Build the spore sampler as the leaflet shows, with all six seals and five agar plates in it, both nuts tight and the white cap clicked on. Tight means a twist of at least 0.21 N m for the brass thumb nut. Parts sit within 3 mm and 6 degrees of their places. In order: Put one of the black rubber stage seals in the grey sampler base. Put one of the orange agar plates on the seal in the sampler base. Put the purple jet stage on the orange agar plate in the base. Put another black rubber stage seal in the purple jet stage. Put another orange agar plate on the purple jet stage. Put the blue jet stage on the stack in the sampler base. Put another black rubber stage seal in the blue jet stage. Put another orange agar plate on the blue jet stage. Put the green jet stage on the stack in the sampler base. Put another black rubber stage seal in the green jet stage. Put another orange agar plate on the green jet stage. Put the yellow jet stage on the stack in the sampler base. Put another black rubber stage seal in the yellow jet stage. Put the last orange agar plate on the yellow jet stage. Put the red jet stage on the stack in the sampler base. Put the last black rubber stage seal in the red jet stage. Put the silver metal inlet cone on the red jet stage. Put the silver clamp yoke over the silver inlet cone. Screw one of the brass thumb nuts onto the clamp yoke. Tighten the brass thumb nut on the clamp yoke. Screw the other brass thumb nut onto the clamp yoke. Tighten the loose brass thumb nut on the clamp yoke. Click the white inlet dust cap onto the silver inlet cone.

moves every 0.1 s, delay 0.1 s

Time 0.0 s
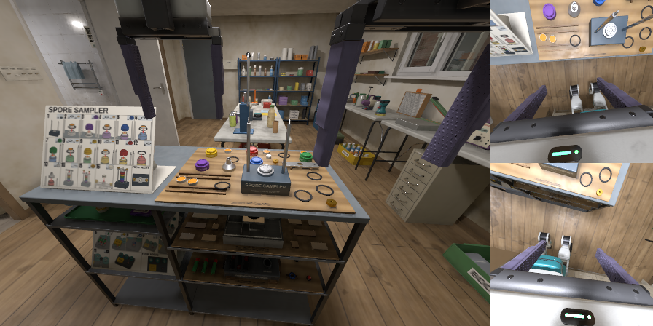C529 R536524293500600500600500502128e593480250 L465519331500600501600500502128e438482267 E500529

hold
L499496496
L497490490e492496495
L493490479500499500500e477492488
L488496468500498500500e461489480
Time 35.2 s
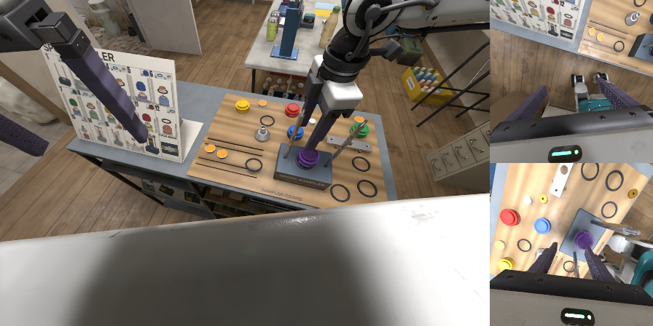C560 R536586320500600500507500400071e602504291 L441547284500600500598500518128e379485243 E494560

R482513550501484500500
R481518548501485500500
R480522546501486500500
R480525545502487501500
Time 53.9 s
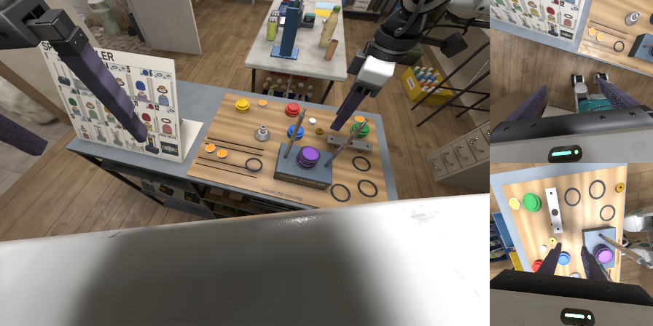C560 R563585333499600499446499416050e616514281 L441547284500600500598500518128e379485243 E494560

R542510532501520499500e502504499
R543513531501520499500
R542514531501521499500
R541516530501522499500
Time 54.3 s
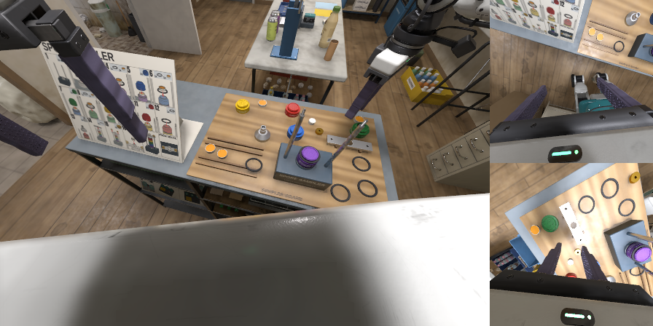C560 R582590348499600499423499437050e616516281 L441547284500600500598500518128e379485243 E494560

R540518530501522499500
R540520529501522499500
R536523528501520499500
R531524524501517499500
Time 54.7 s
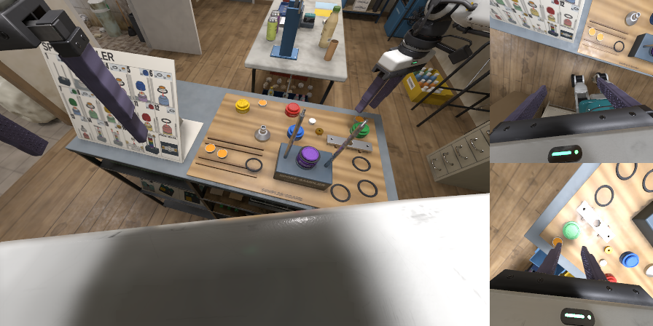C560 R600598360499600499406499467050e613520287 L441547284500600500598500518128e379485243 E494560

R519522515501511499500
R508518507501505499500
R502511503
hold
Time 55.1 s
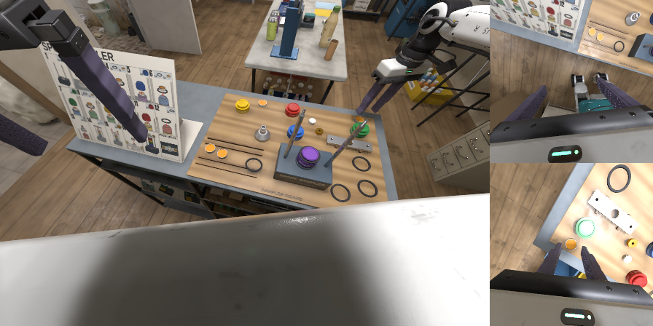C560 R607607366500600499402499481050e607525292 L441547284500600500598500518128e379485243 E494560

hold
hold
hold
R499507500
R499514500
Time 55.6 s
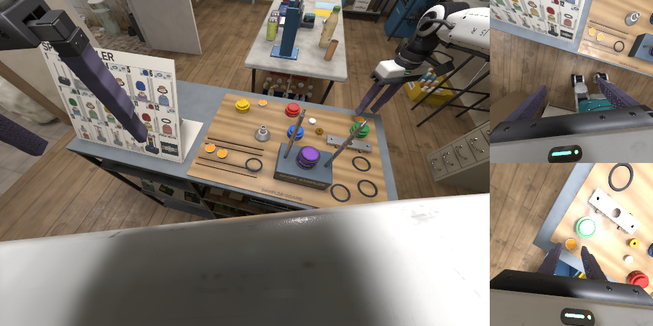C560 R607607366500600499402500480050e607526292 L441547284500600500598500518128e379485243 E494560

R499519501
R499520501
R500516500
R500510500
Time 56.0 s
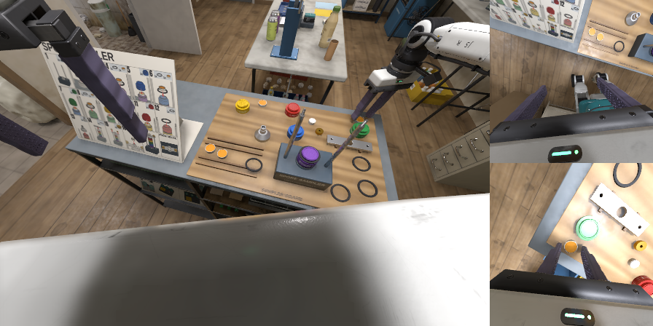C560 R606615366500600499402500480050e606529294 L441547284500600500598500518128e379485243 E494560

hold
R500501500
R500500500501500500480
hold
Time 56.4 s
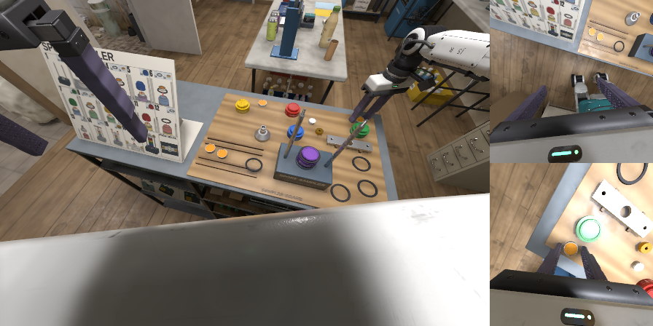C560 R606617366500600499402500480050e606530294 L441547284500600500598500518128e379485243 E494560

hold
hold
hold
hold
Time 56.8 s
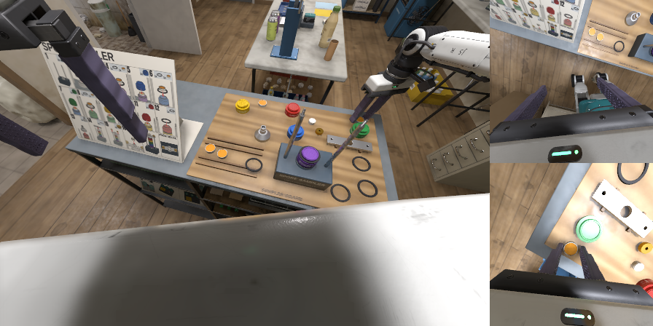C560 R606617366500600500402500480035e607530293 L441547284500600500598500518128e379485243 E494560

hold
R500500500499500500495
hold
hold
hold
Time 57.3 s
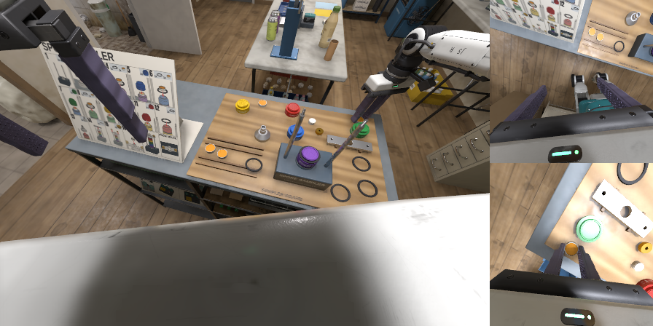C560 R606617366500600499402500480034e606530294 L441547284500600500598500518128e379485243 E494560

R499490500
R496478501500497500500
R486469503500490501500e499483499
R475465503500484500500
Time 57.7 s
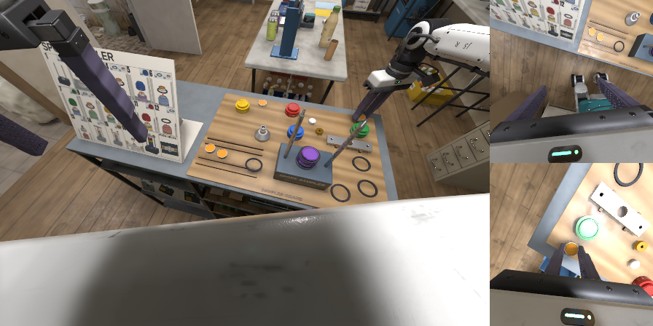C560 R606613366500600500402500478034e607528293 L441547284500600500598500518128e379485243 E494560

R466465497500479500500
R461468490500476500500
R462472481499477500500
R464474473499479500500
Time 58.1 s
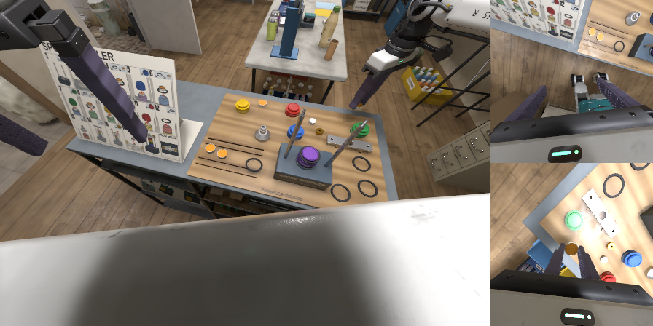C560 R592598365500600501414501450034e607520292 L441547284500600500598500518128e379485243 E494560

R466476468499480501500
R466477466499481501500
R466479465499481501500e507489489
R467481464498482501500e505488490
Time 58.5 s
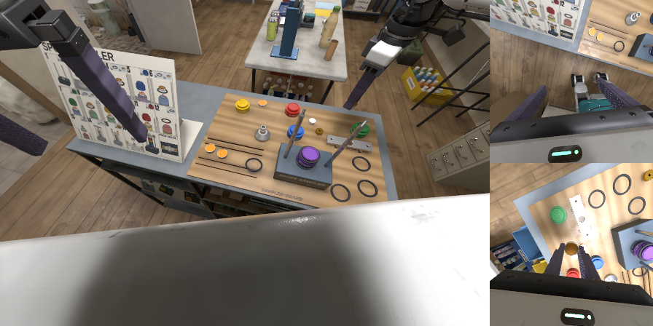C560 R576586352501600501434501425034e612515286 L441547284500600500598500518128e379485243 E494560

R467483462498482500500
R466485462499482500500
R466487462499483501500
R466488461499483501500
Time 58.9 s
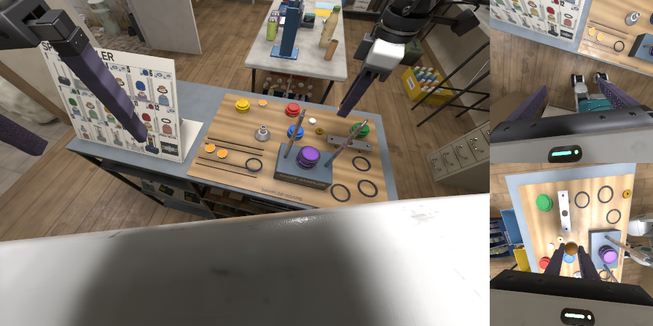C560 R563579337501600501454501411034e614510282 L441547284500600500598500518128e379485243 E494560

R466491460498483500500
R466495461498484500500
R471503468499486501500
R478511475499489501500e495497505
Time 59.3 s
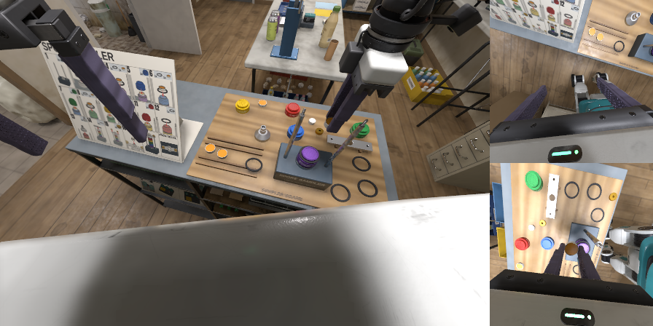C560 R547574318501600501482501402034e613507282 L441547284500600500598500518128e379485243 E494560

R487516485499494501500
R494516494
R498510498
R500503500
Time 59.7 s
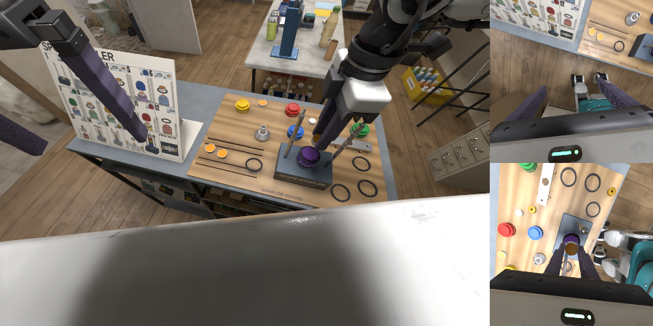C560 R541579311501600500493500400034e611508285 L441547284500600500598500518128e379485243 E494560

hold
hold
hold
R500507501
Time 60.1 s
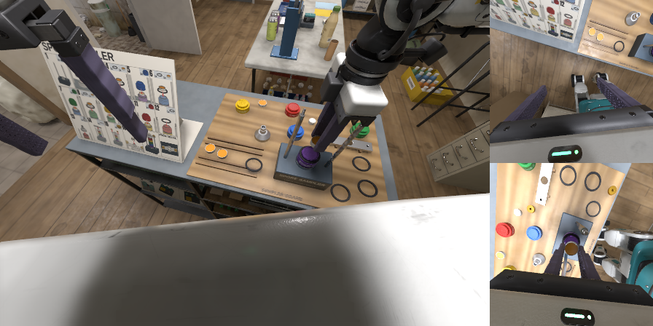C560 R541581310500600500493500400034e611508285 L441547284500600500598500518128e379485243 E494560

R500515501
R500521500
R500522500
R500518500
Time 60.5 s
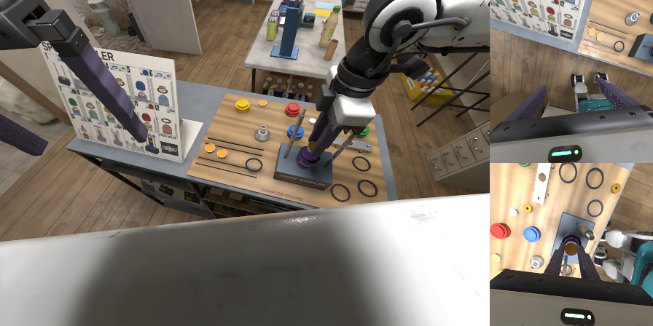C560 R541588311500600500493500400034e611510286 L441547284500600500598500518128e379485243 E494560

R500511500500500500512
R500505500
hold
hold
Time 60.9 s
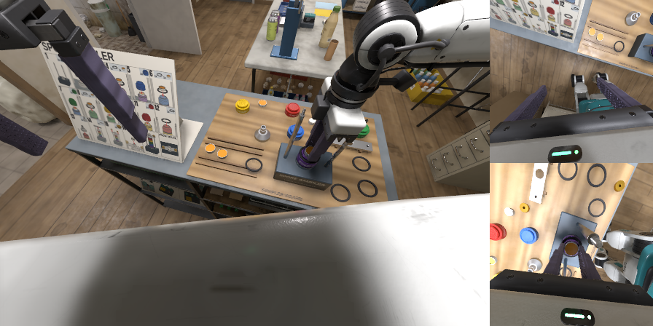C560 R541592311500600500493500400045e611513287 L441547284500600500598500518128e379485243 E494560

hold
hold
R500490501
R500481505e500490497
R500480516
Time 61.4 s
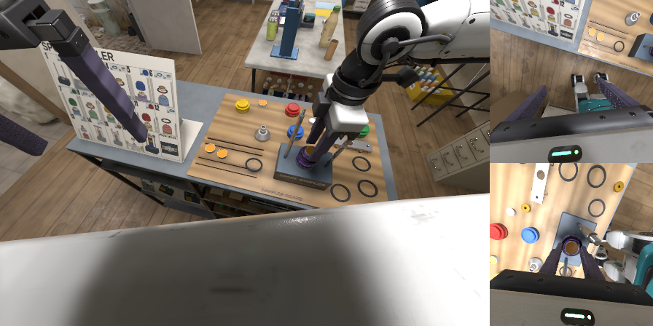C560 R541591311500600500493500400046e611512287 L441547284500600500598500518128e379485243 E494560

R500485529
R501496540500499500500
R502508546500499500528
R502518548e483507517
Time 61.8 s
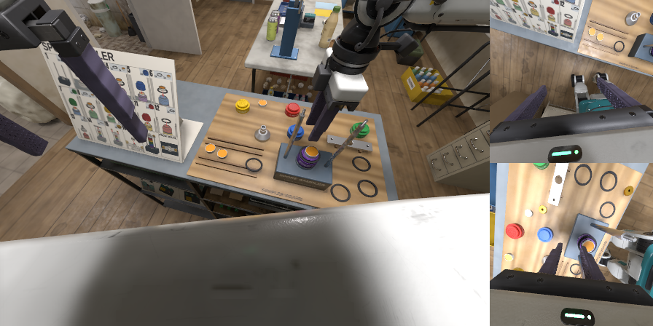C560 R541585323500600500493500400046e607510289 L441547284500600500598500518128e379485243 E494560

R501525546e481509518
R501531540e482513517
R501534533
R501529520
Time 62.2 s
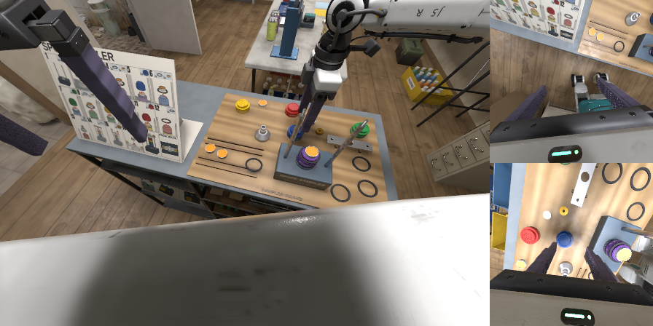C560 R541597344500600499493499400074e599514297 L441547284500600500598500518128e379485243 E494560

R501521508
R500511502
R500504500
hold
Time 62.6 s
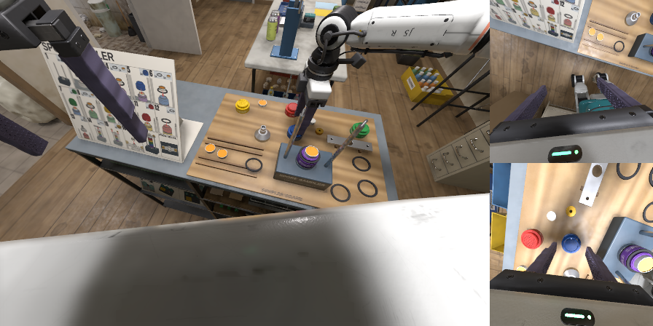C560 R541604348500600499494499400074e596519300 L441547284500600500598500518128e379485243 E494560

R500500500
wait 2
R500508500
R500516500
R501523500
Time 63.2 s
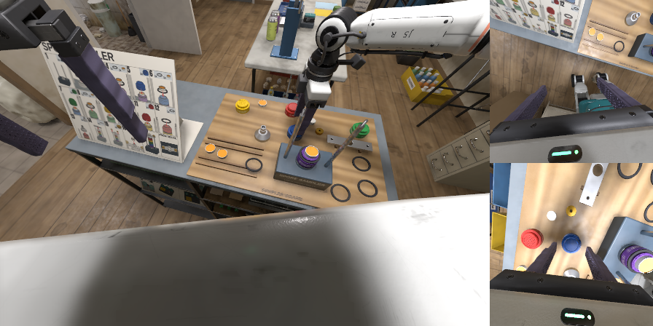C560 R541606348500600500494500400074e596520300 L441547284500600500598500518128e379485243 E494560

R500525500
R500520500
R500512500
R500505500
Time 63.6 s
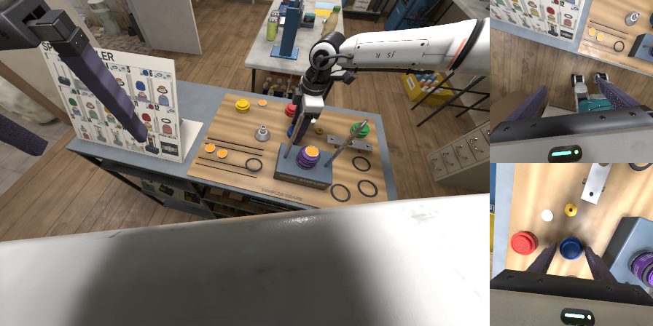C560 R541615348500600499494499400074e595524301 L441547284500600500598500518128e379485243 E494560

R500502500
hold
R500500500500500500478
hold
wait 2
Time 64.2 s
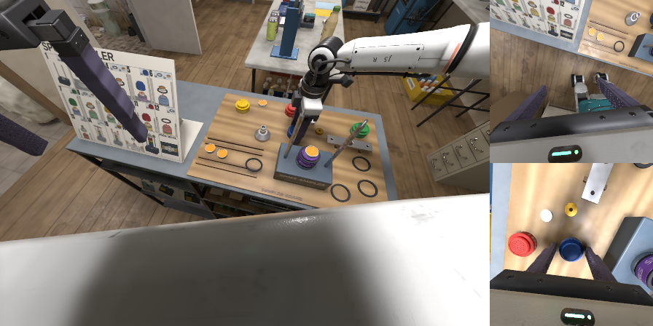C560 R541617348500600500494500400074e595525301 L441547284500600500598500518128e379485243 E494560

hold
hold
hold
R500500500500500500493
R500500500500500500504
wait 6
R500491499
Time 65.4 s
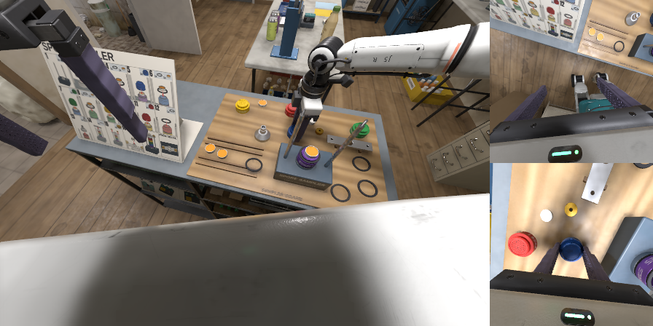C560 R541617348500600500494500400057e595525301 L441547284500600500598500518128e379485243 E494560

R500480496
R499469490
R499462483e512479489
R500458479e511476488
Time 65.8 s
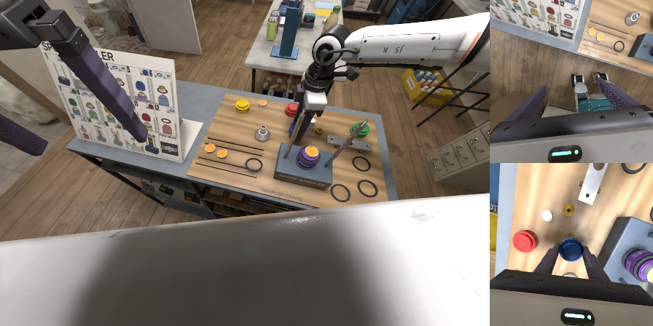C560 R541611346500600500494500400057e597521299 L441547284500600500598500518128e379485243 E494560

R499458476
R499459474
R499459472
R499460470
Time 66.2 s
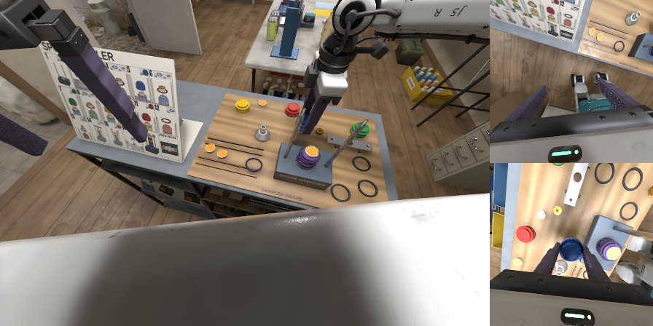C560 R541590335500600501494501400057e603512293 L441547284500600500598500518128e379485243 E494560

R499463469
R499472468
R499483467
R500495469e509495489
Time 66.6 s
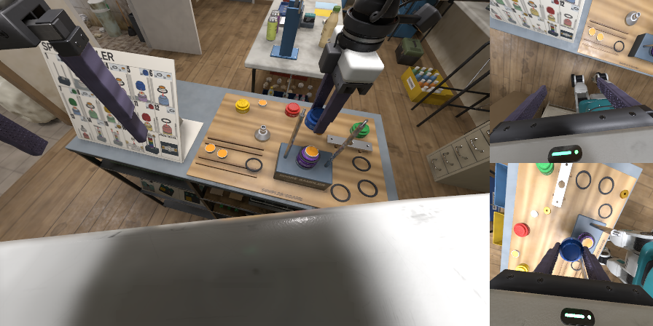C560 R541575322500600501494501400057e608506287 L441547284500600500598500518128e379485243 E494560

R500506474
R499512484
R499513494
R500508499
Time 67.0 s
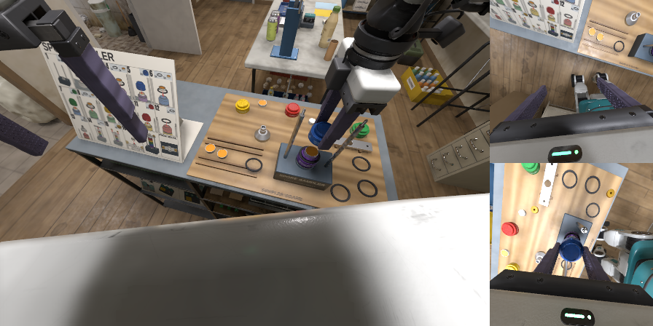C560 R541576311501600500494500400057e611506284 L441547284500600500598500518128e379485243 E494560

R500503500
hold
hold
hold
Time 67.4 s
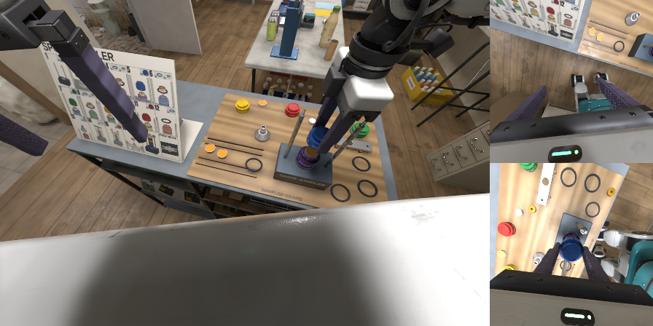C560 R541579310500600500494500400057e611507284 L441547284500600500598500518128e379485243 E494560

R500507500
R500516500
R500523500
R499525500
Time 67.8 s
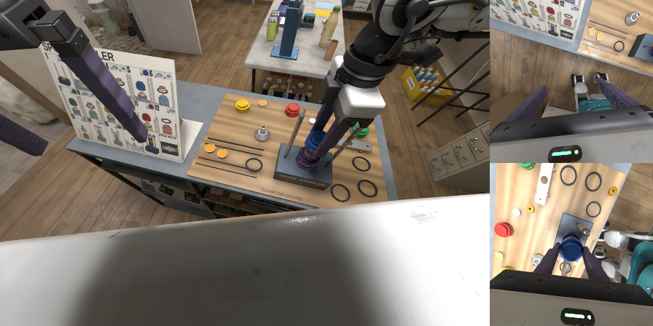C560 R541584310501600500494500400057e611509285 L441547284500600500598500518128e379485243 E494560

R499520500
R500513500
R500509500
R500508499500501500513
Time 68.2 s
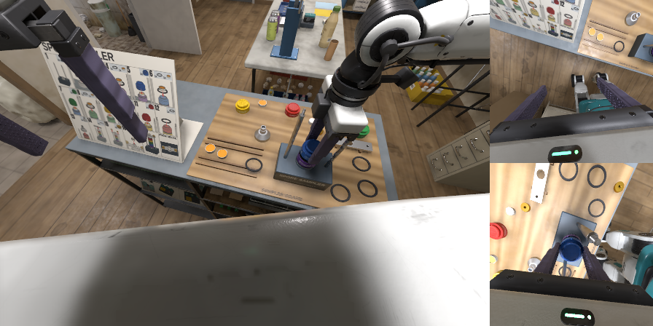C560 R540592310500600500494500400057e611512287 L441547284500600500598500518128e379485243 E494560

R500505500
Re499497500
hold
hold
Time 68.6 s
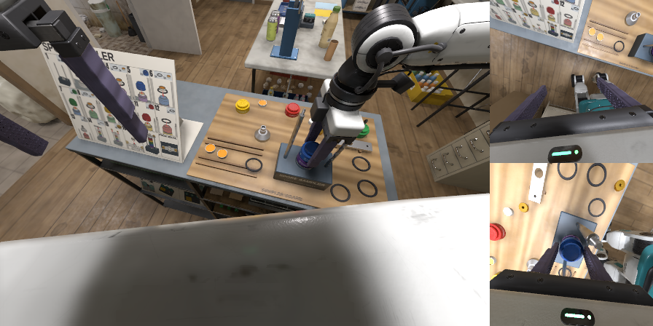C560 R541593310500600500493500400070e610512287 L441547284500600500598500518128e379485243 E494560

hold
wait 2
R500489500
R500478501500499500500
R497473505500494500500
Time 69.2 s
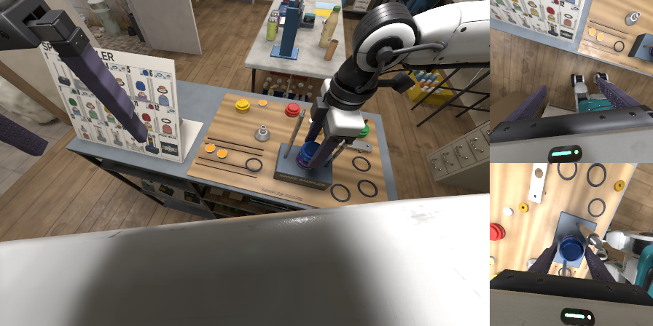C560 R540592310500600500493500400070e610512287 L441547284500600500598500518128e379485243 E494560

R493473512500488500500
R488479522500478500500
R482488531500468500495e477493518
R476497535500463500500
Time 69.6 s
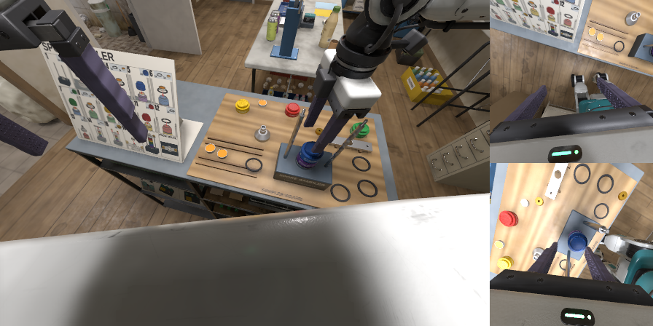C560 R537580316500600500513500401070e607508289 L441547284500600500598500518128e379485243 E494560

R471503534500462500500
R465509526500465500500
R460514517501470500500
R457518504501474501500
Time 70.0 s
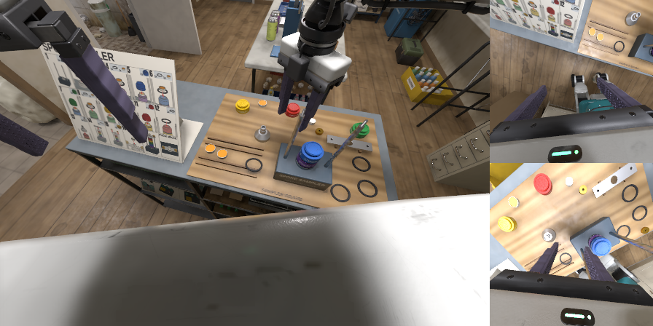C560 R527580329501600499558499419066e592509299 L441547284500600500598500518128e379485243 E494560

R456521492501478501500e466506515
R462524482501480501500
R470527475501480501500
R482530471501481501500
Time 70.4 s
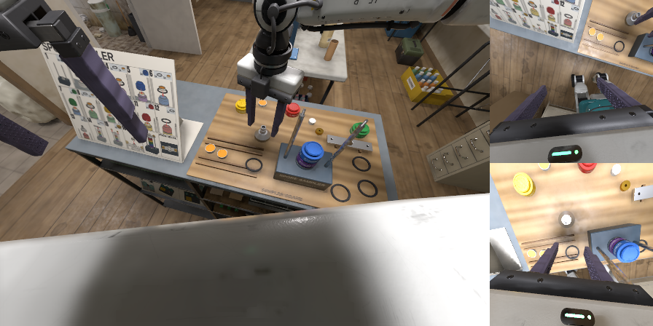C560 R506590327501600499587499450065e577512306 L441547284500600500598500518128e379485243 E494560

R492532472500483500500
R498527482500490500500
R500520492500496500500
R500510498
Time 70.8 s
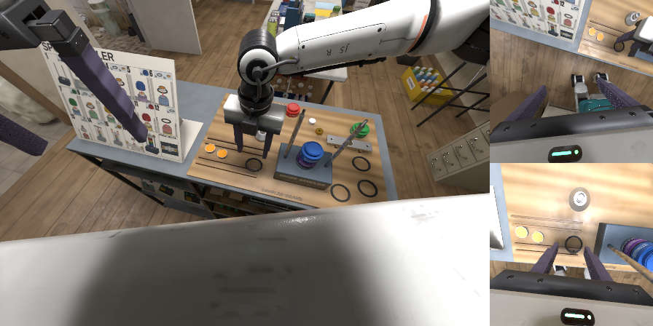C560 R501603316501600500596499472065e573518308 L441547284500600500598500518128e379485243 E494560

R500503499
hold
hold
hold
R502507500495500502500
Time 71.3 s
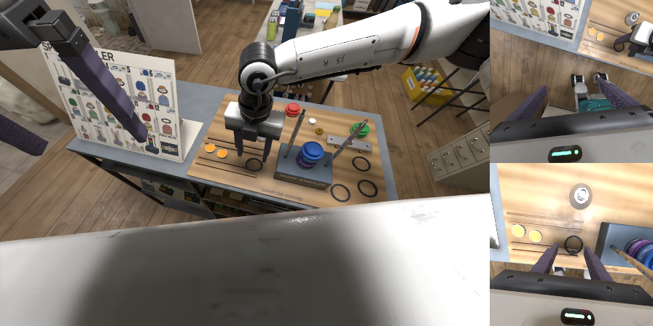C560 R501606315501600500596499473065e573519309 L441547284500600500598500518128e379485243 E494560

R503515499490500503500
R505521498488500504500
R505523498489500503500
R503519499494500502500
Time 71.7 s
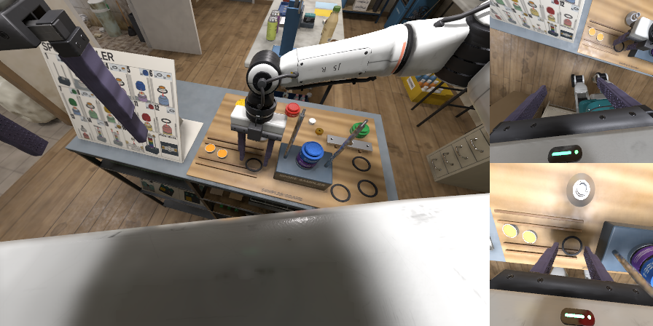C560 R503613315496599486596500473065e576525309 L441547284500600500598500518128e379485243 E494560

R501512499498500501500
R500505500
hold
hold
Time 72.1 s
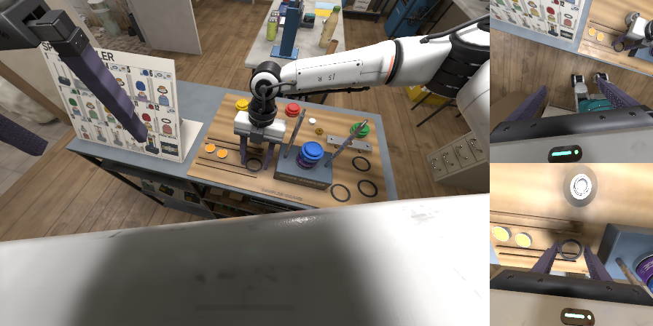C560 R503617315495598482596500473065e577530309 L441547284500600500598500518128e379485243 E494560

R500500500500500500466
hold
hold
hold
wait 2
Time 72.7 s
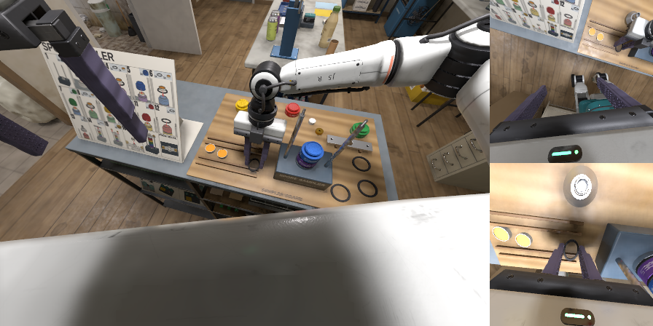C560 R503617315495598482596500473031e576530309 L441547284500600500598500518128e379485243 E494560

hold
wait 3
R498490498500503500500
R497479495501507500500e501483499
R497468490503516499500e504474497
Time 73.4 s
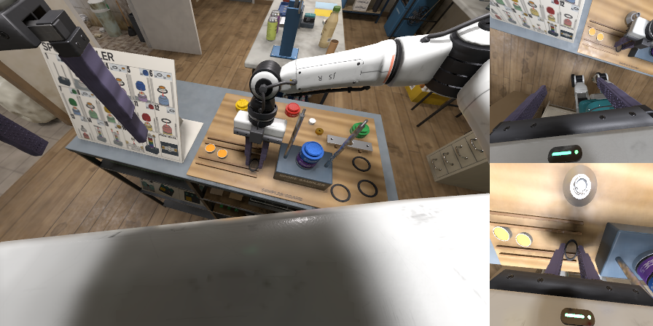C560 R503616314495598482596500471032e577529309 L441547284500600500598500518128e379485243 E494560

R498460485504524497500e510471494
R507458482505527497500
R518459481504527496500
R526461481504526496500
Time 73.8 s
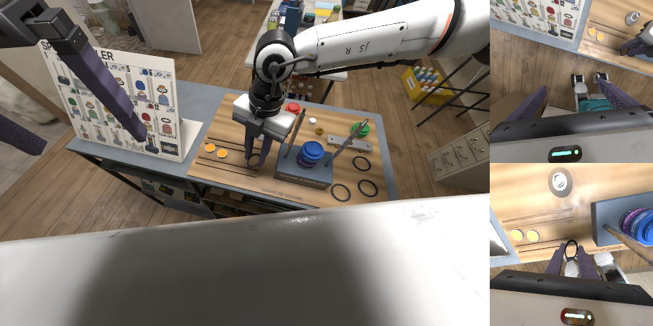C560 R504599308493599490582500443032e581516306 L441546284500600500598500518128e379485243 E494560

R532464482503525496500
R535466485503524495500
R537467487502524495500
R539468492500525496500e530484473
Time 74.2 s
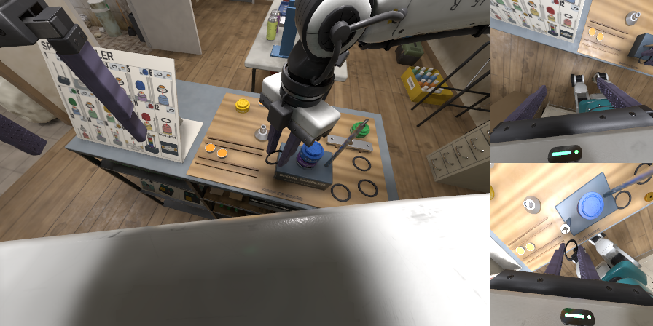C560 R517582301497600499554501416032e593505297 L441546284500600500598500518128e379485243 E494560

R539471499499526498500e532490471
R535479510499526499500
R531487520499524499500
R524497524499520499500
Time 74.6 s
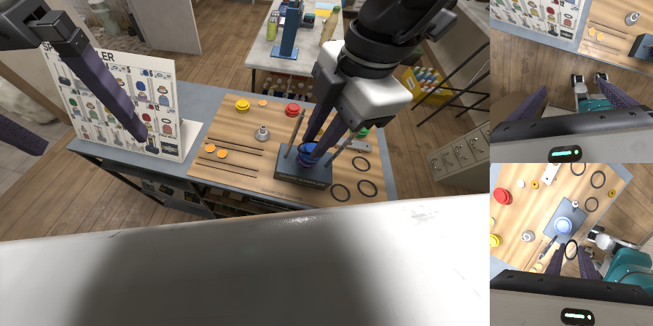C560 R533571301500600500518500402032e607502285 L441547284500600500598500518128e379485243 E494560

R517507523500515500500
R510513515500509499500
R504514507500504499500
R500510502
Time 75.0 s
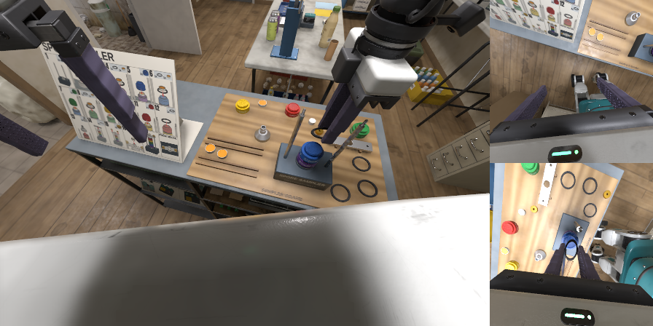C560 R541572309500600499495499400032e611505283 L441547284500600500598500518128e379485243 E494560

hold
hold
hold
hold
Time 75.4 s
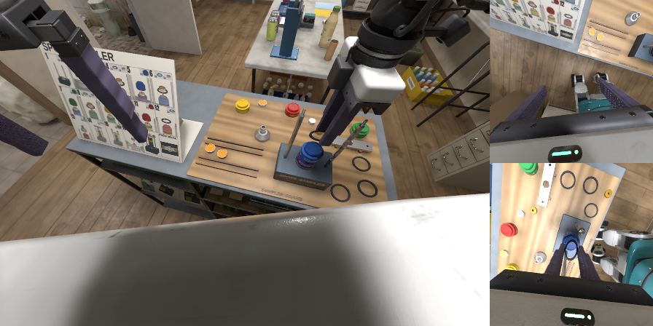C560 R541575310500600499493499400032e611506283 L441547284500600500598500518128e379485243 E494560

R501507500
R501515500
R500520500
R500522501e500505502
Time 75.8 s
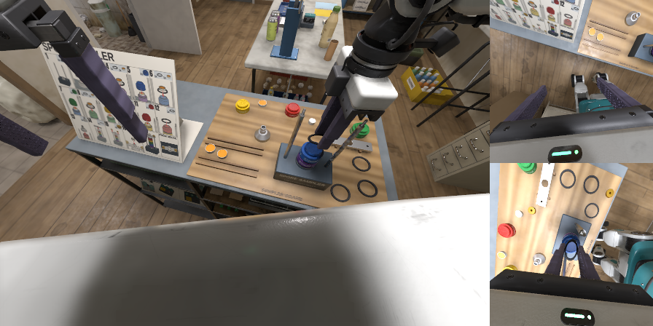C560 R542579310500600499493499400032e612507284 L441547284500600500598500518128e379485243 E494560

R500518500
R500511500501500500529
R500505500
hold
